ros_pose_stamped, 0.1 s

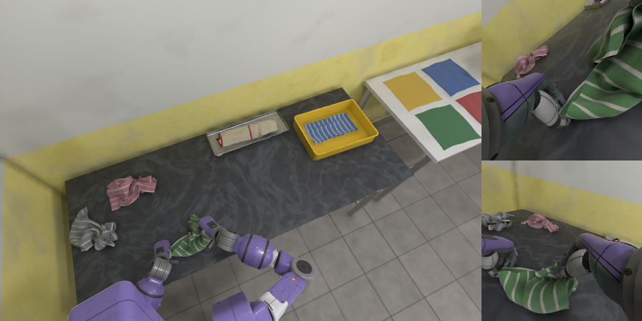R 438 -157 117, 10 38 -92, 99 9 14, 0, tips 13 42 126, 21 46 124, 4 53 128, -13 47 122. L 434 14 15, 0 0 -100, -100 0 0, 23, tips 15 -27 124, 21 -67 125, 4 -62 125, -12 -56 122. Base. Camera 94 -214 1308, 45 -19 -87, -38 -92 0
right_pose: {position: {x: 0.4376, y: -0.1571, z: 0.1172}, orientation: {x: -0.651, y: -0.732, z: -0.179, w: 0.094}}
right_gripper: {position: 0.0000}
right_thumb: {thumb_x: 0.0130, thumb_y: 0.0416, thumb_z: 0.1255}
right_index: {index_x: 0.0213, index_y: 0.0461, index_z: 0.1242}
right_middle: {middle_x: 0.0044, middle_y: 0.0531, middle_z: 0.1278}
right_ring: {ring_x: -0.0130, ring_y: 0.0468, ring_z: 0.1216}
left_pose: {position: {x: 0.4343, y: 0.0143, z: 0.0148}, orientation: {x: 0.707, y: -0.707, z: 0.002, w: 0.001}}
left_gripper: {position: 0.0232}
left_thumb: {thumb_x: 0.0147, thumb_y: -0.0267, thumb_z: 0.1245}
left_index: {index_x: 0.0210, index_y: -0.0675, index_z: 0.1253}
left_middle: {middle_x: 0.0042, middle_y: -0.0625, middle_z: 0.1250}
left_ring: {ring_x: -0.0124, ring_y: -0.0560, ring_z: 0.1221}
base: {forward: 0.0000, left: 0.0000, turn_left: 0.000}

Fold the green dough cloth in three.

right_pose: {position: {x: 0.4378, y: -0.1568, z: 0.1172}, orientation: {x: -0.651, y: -0.732, z: -0.179, w: 0.094}}
right_thumb: {thumb_x: 0.0206, thumb_y: 0.0839, thumb_z: 0.1036}
right_index: {index_x: 0.0181, index_y: 0.0262, index_z: 0.1133}
right_middle: {middle_x: 0.0050, middle_y: 0.0354, middle_z: 0.1184}
right_ring: {ring_x: -0.0130, ring_y: 0.0467, ring_z: 0.1216}
left_pose: {position: {x: 0.4334, y: 0.0151, z: 0.0116}, orientation: {x: 0.707, y: -0.707, z: -0.001, w: 0.002}}
left_gripper: {position: 0.0147}
left_thumb: {thumb_x: 0.0147, thumb_y: -0.0317, thumb_z: 0.1244}
left_index: {index_x: 0.0210, index_y: -0.0625, index_z: 0.1253}
left_middle: {middle_x: 0.0042, middle_y: -0.0585, middle_z: 0.1250}
left_ring: {ring_x: -0.0124, ring_y: -0.0500, ring_z: 0.1221}
base: {forward: 0.0000, left: 0.0002, turn_left: 0.000}
